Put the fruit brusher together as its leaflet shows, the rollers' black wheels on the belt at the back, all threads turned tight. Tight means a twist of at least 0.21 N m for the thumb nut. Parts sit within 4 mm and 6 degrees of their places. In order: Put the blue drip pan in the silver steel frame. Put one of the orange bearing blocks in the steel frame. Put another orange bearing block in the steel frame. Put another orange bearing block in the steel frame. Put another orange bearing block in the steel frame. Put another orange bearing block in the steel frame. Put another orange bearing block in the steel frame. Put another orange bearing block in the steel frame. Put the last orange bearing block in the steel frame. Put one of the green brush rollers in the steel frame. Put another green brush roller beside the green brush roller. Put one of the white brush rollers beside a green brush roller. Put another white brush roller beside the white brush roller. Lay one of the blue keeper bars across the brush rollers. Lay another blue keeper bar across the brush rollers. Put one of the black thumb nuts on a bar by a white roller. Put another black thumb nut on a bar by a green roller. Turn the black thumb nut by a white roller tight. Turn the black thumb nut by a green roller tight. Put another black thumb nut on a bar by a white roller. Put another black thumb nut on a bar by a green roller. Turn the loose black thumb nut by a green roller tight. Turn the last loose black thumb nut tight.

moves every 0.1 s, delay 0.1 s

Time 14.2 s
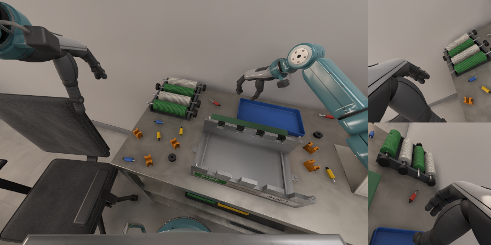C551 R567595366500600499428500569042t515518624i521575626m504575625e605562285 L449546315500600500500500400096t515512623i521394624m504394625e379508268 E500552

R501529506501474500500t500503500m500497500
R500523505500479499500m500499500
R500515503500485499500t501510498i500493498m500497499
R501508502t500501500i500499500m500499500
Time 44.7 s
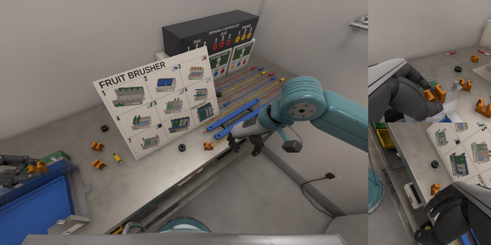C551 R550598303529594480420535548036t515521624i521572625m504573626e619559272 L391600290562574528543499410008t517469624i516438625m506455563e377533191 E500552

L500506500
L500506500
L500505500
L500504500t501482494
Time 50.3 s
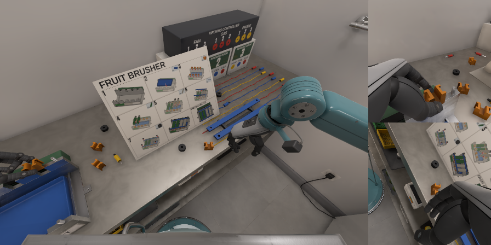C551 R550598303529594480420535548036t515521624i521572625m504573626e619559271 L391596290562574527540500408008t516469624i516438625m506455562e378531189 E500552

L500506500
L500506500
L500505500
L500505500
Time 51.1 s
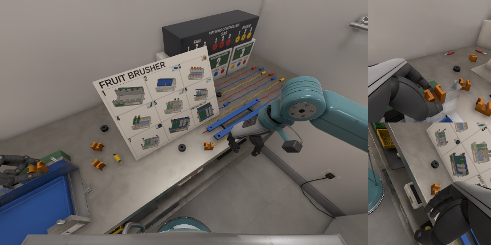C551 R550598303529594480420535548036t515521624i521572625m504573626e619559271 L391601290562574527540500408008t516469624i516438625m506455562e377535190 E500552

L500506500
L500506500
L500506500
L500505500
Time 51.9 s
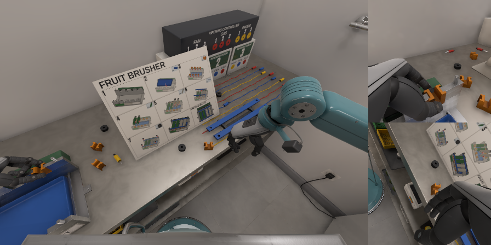C551 R550598303529594480420535548036t515521624i521572625m504573626e619559271 L391604290561574527540500408008t516469624i516438625m507455562e377536191 E500552

hold
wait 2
L500492499
L500484499
L500481499
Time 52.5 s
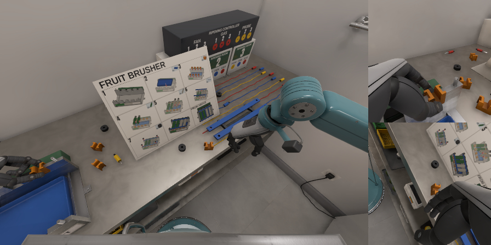C551 R550598303529594480420535548036t515521624i521572625m504573626e619559271 L391601289562574527540500408008t516469624i516438625m506455562e377536190 E500552

L500483500
L500490500
hold
hold
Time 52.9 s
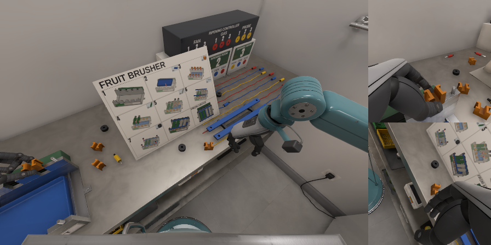C551 R550598303529594480420535548036t515521624i521572625m504573626e619559271 L391596289562574527540500408008t516469624i516438625m506455562e378532189 E500552

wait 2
L500500501500499500500
L501501501
L501504501
L500505500
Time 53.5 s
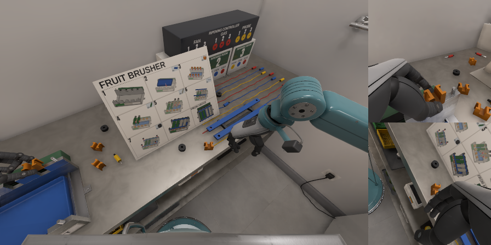C551 R550598303529594480420535548036t515521624i521572625m504573626e619559271 L391596290562574528541500409008t516469624i516438625m506455562e378531189 E500552

L499505500
L500506500
L500506500
L500506500
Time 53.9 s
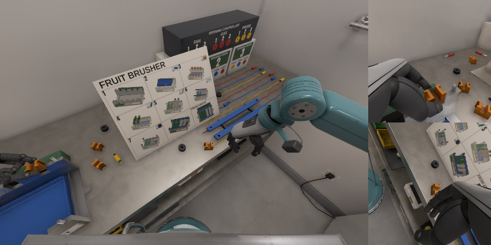C551 R550598303529594480420535548036t515521624i521572625m504573626e619559271 L391598290562574528541500409008t516469624i516438625m506455562e378533190 E500552

L500506500
L500506500
L500505500
L500505500
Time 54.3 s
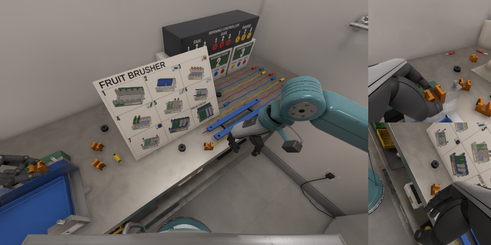C551 R550598303529594480420535548036t515521624i521572625m504573626e619559271 L391601290561574528541500409008t516469624i516438625m506455562e377535190 E500552

L500505500
L500506500
L500506500
L500504500
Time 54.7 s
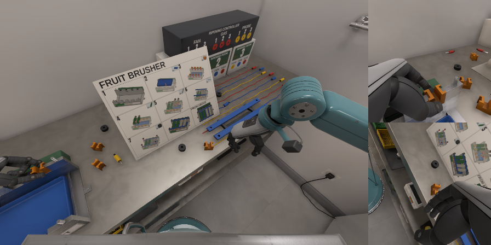C551 R550598303529594480420535548036t515521624i521572625m504573626e619559271 L391603290562574528541500409008t516469624i516438625m506455562e377536190 E500552

hold
L500500500
hold
hold
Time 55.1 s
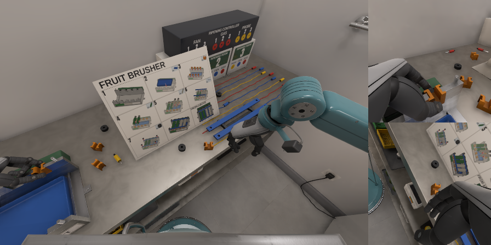C551 R550598303529594480420535548036t515521624i521572625m504573626e619559271 L391604290561574528541500409008t516469624i516438625m507455562e377536191 E500552

hold
hold
hold
L501492500
L501484500
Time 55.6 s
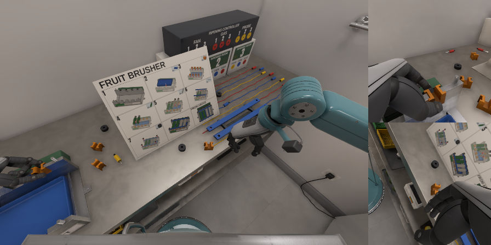C551 R550598303529594480420535548036t515521624i521572625m504573626e619559271 L391603290561574528541500409008t516469624i516438625m506455562e377536191 E500552

L501481500
L501483500
L500489500
L500496500
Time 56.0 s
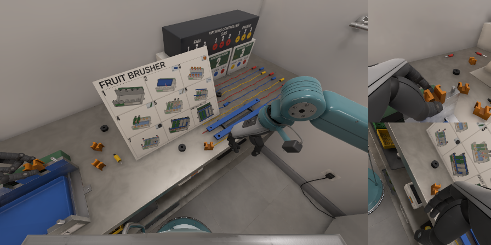C551 R550598303529594480420535548036t515521624i521572625m504573626e619559271 L391596290561574528541500409008t516469624i516438625m506455562e378531189 E500552

hold
hold
hold
L499501500501501500500
L499503500
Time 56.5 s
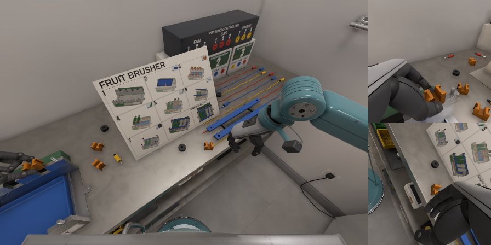C551 R550598303529594480420535548036t515521624i521572625m504573626e619559271 L391595290562574528541500409008t516469624i516438625m506455562e378531189 E500552

L500505500500500500500
L500505500
L500505500
L500506500
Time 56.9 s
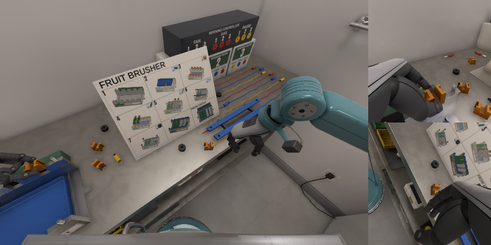C551 R550598303529594480420535548036t515521624i521572625m504573626e619559271 L391597290562574528540500409008t516469624i516438625m506455562e378533189 E500552

L500506500
L500506500
L500506500
L500505500
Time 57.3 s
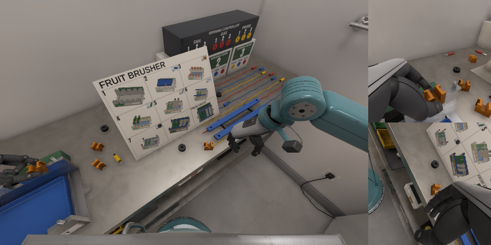C551 R550598303529594480420535548036t515521624i521572625m504573626e619559271 L391600290562574528541500409008t516469624i516438625m506455562e378534189 E500552

L500505500
L500506500
L500506500
L500505500
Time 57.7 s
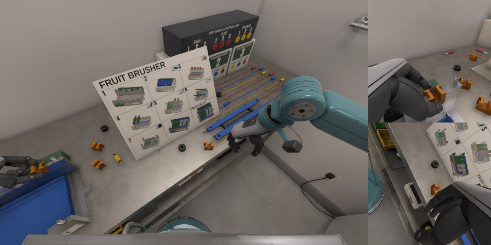C551 R550598303529594480420535548036t515521624i521572625m504573626e619559271 L391603290562574528540501409008t516469624i516438625m506455562e378536190 E500552

L500505500
L500504500
hold
L500500500
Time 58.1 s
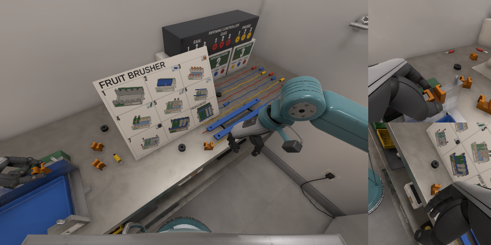C551 R550598303529594480420535548036t515521624i521572625m504573626e619559272 L391604290561574528540501409008t516469624i516438625m507455562e377537190 E500552

hold
hold
hold
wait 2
R495502503501506502500 Lt502491497i501509497
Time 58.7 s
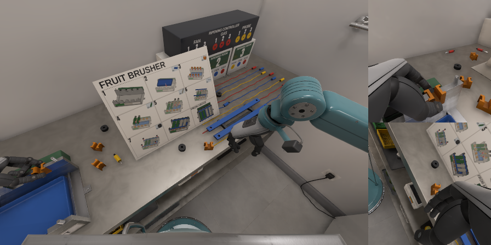C551 R550598303529594480420535548036t515521624i521572625m504573626e619559271 L391604290561574528540501409008t516469624i516438625m506455562e377537190 E500552

R490504507503512504500 Lt500501500i500501500
R485507511505519505500 Li500499500
R481509514506524506500 Lt500501500i500498500
R479510515507526506500 Lt500501500i500498500
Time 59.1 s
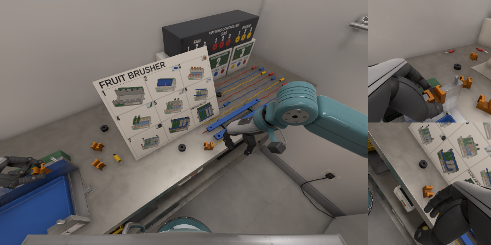C551 R545600306519596480430528566036t515521624i521572625m504573626e618562272 L391604290561574528540501409011t516471624i516436626m506455562e377537190 E500552

R479510514509527505500 L500498500t500502500i500498500
R478510514509527504500 L500486500t500505500i500495500m500501505
R478510514509527504500 L501471502500501501500t500504500i500496500m500501506
R479510514510527503500 L505459512498506504500m500500507
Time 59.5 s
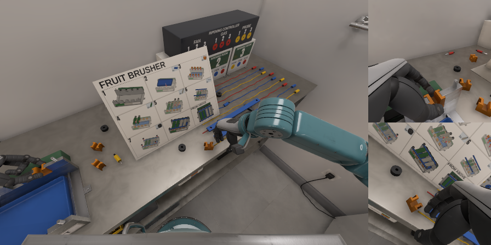C551 R536604312506599486456516589036t515521624i521572625m504573626e611570274 L391601290562574528541501409014t516474624i516433626m506456563e378535190 E500552

R480509513510525502500 L511455525497511508500t499500500m500500506
R483507510508520501500 L519473540496517513500m500500502
R488505507505514500500 L524496551496522517500m500500502
R494503504503508500500 L526508556497524519500m500500502
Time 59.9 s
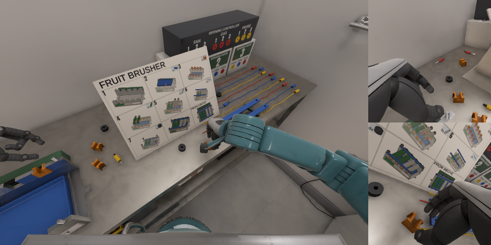C551 R527608319500600499493501600036t515521624i521572625m504573626e599579278 L396586302553584512521500402017t515476624i516431626m506456571e372522201 E500552

L526511556499524520500
R500500500500500500500 L526512554501524520500m500500502
L526512554503524520500
L526512553505524519500
